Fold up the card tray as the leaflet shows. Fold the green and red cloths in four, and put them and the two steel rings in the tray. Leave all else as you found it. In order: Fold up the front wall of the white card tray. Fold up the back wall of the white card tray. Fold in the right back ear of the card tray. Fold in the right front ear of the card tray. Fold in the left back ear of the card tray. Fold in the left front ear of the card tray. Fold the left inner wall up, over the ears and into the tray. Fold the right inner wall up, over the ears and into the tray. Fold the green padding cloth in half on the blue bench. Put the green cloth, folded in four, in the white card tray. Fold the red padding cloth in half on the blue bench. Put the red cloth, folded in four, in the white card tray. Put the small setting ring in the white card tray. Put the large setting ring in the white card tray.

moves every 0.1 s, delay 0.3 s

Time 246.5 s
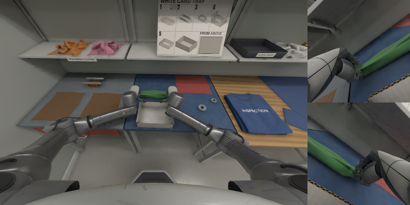C550 R530648393502593537504463593000t518546632i527561636m507563636r489554632e591624289 L470648395502593537496537407000t518451632i526439636m506442635r488446632e396610300 E500550

R500499496t495469502i500521500m500516500 L501499496t495533502i500480500m500483500r500483499
R500499497t497484500i500513499m500513500r500510499 L501499497t497517500i500486500m500486500r500490499
R500499497t499495500 L500499497t499505500i500492500
R500499497i500502500 L500499497
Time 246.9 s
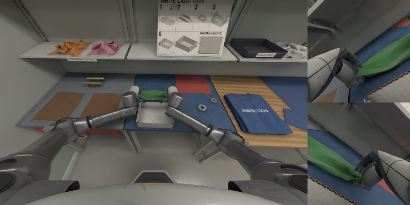C550 R531648392502593537503463593035t514525634i525576636m506577636r489580632e592624289 L470648394502593537496537407034t514474634i525424635m506425635r488420632e396610300 E500550

R500499496t500501500m500501500 L500499497
L500499497
R501499497 L500499496
R500499497
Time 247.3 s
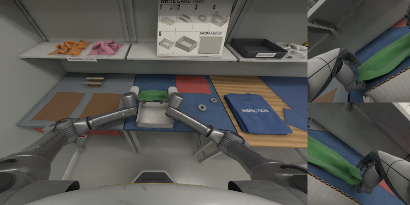C550 R531648391502593537503463593054t513515634i525586635m506586635r489586632e592624288 L470648393502593537496537407054t513484634i524414635m506414635r488414632e396610299 E500550

R500499496 L500499497
R500499496 L500499496
hold
hold
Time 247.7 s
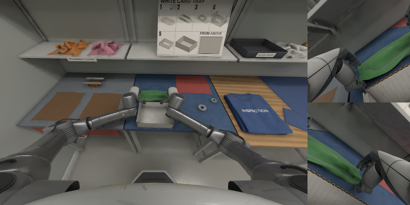C550 R531648391502593537504463593053t513516634i525585635m506586635r489586632e592624288 L470648393502593537496537407054t513484634i524414635m506414635r488414632e395611299 E500550

R500499499
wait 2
R500490500498500500500
R500480502495500500500
R500478505494500500500
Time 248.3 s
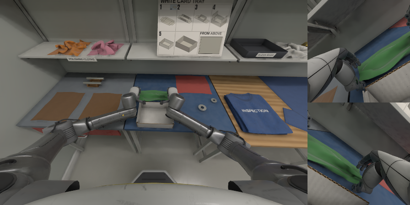C550 R531648390502593537504463593053t513516634i525585635m506586635r489586632e592625287 L470648392502593537496537407054t513484634i524414635m506414635r488414632e395611298 E500550

R499482506494500500500e499486519
R500489504496500500500
R500494501
hold
